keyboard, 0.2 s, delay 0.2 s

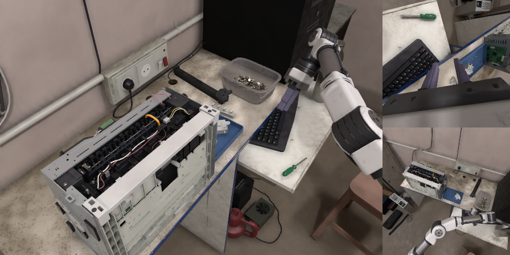R 289 670 776, -44 82 -37, -54 -57 -62, 35. Camera 1521, -1 70 71, 100 1 0

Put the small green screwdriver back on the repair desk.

> d19 f21 s7 k11 e12 l3
